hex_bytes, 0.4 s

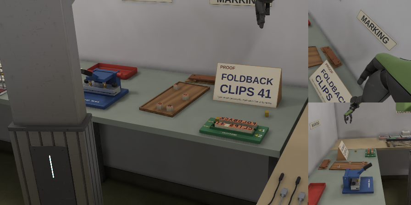R 382 446 1698, -1 100 0, 3 0 100, 17, tips 15 24 125, 16 69 126, 6 43 74, -10 40 66. Base. Camera 813, -3 41 91, 100 6 0

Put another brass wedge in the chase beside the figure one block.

7F87F6800800800800D168008008008008008008008008008008008008018006D1
